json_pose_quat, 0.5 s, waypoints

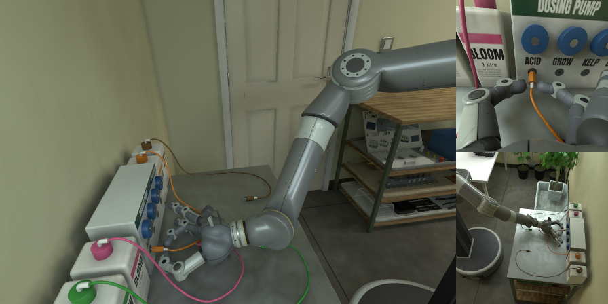R 869 -161 42, 97 -16 -18, -16 -99 0, 18, tips 0 -22 158, 30 125 157, 0 20 160, -30 122 160. Camera 769 263 509, -15 -87 -47, -98 21 -6
{"arm": {"position": [0.869, -0.161, 0.042], "rotation": [0.052, 0.765, -0.062, 0.639], "gripper": 0.018, "thumb": [0.000, -0.022, 0.158], "index": [0.030, 0.125, 0.157], "middle": [0.000, 0.020, 0.160], "ring": [-0.030, 0.122, 0.160]}}

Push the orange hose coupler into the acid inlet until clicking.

{"arm": {"rotation": [0.052, 0.764, -0.062, 0.640], "gripper": 0.008, "thumb": [0.000, -0.017, 0.158], "index": [0.030, 0.124, 0.157], "middle": [0.000, 0.015, 0.160], "ring": [-0.030, 0.125, 0.156]}}
